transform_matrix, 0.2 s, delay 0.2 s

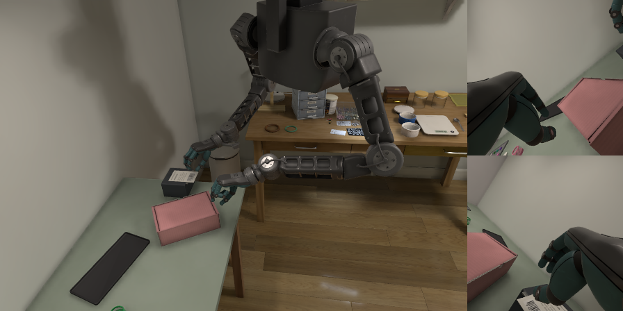R 400 -192 140, 61 -1 -79, 79 -9 61, 30, tips 15 24 124, 24 69 125, 6 69 125, -10 40 66. L 448 66 159, 53 -13 -84, -69 51 -51, 9, tips 15 -30 125, 16 -64 125, 6 -44 74, -10 -40 66. Base. Camera 876 829 925, -46 -69 -55, -80 60 -7
right matrix: 0.077 0.787 0.612 0.400 0.996 -0.091 -0.009 -0.192 0.049 0.611 -0.791 0.140; gripper: 0.030; thumb: 0.015 0.024 0.124; index: 0.024 0.069 0.125; middle: 0.006 0.069 0.125; ring: -0.010 0.040 0.066
left matrix: -0.492 -0.694 0.526 0.448 -0.852 0.508 -0.127 0.066 -0.179 -0.511 -0.841 0.159; gripper: 0.009; thumb: 0.015 -0.030 0.125; index: 0.016 -0.064 0.125; middle: 0.006 -0.044 0.074; ring: -0.010 -0.040 0.066
base: 0.000 0.000 0.000

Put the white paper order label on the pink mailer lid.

right matrix: 0.348 0.727 0.591 0.398 0.937 -0.285 -0.202 -0.189 0.021 0.624 -0.781 0.130; middle: 0.006 0.070 0.125
left matrix: -0.492 -0.694 0.525 0.448 -0.852 0.508 -0.128 0.066 -0.178 -0.510 -0.841 0.159; index: 0.015 -0.064 0.125; middle: 0.006 -0.043 0.073
